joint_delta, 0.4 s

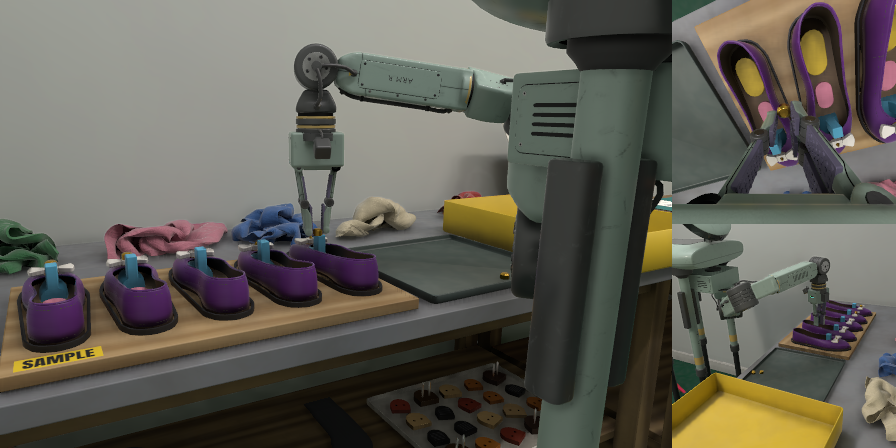R joints 48 112 -73 109 -64 98 -95, 643 89 949, -1 -1 -100, 32 95 -1, 16. Torso joints 572. Base. Camera -140 474 1131, 86 -46 -21, -47 -88 1

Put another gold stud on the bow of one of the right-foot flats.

R331514436347476499500494 B500500500
